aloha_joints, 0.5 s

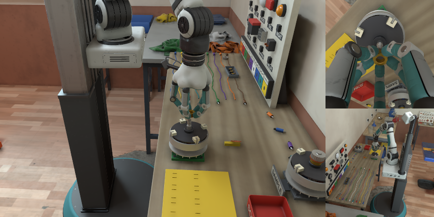R joints 57 22 113 0 45 -49, 321 -402 149, 0 0 -100, 99 -13 0, 21, tips 0 -17 146, 17 -5 146, 11 16 146, -11 15 146, -17 -5 147. Torso joints 729. Base. Camera 235 -1089 565, 1 86 -51, 100 -1 0
[0.993, 0.378, 1.980, -0.003, 0.784, -0.858, 0.13, 0.000, -0.017, 0.146, 0.017, -0.005, 0.146, 0.011, 0.016, 0.146, -0.011, 0.015, 0.146, -0.017, -0.005, 0.147, 0.729, 0.000, 0.000, 0.000]

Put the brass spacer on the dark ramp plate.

[0.992, 0.392, 1.990, -0.013, 0.765, -0.850, 0.04, 0.000, -0.008, 0.142, 0.005, -0.002, 0.140, 0.003, 0.004, 0.139, -0.005, 0.006, 0.140, -0.004, -0.002, 0.139, 0.729, 0.000, 0.000, 0.000]
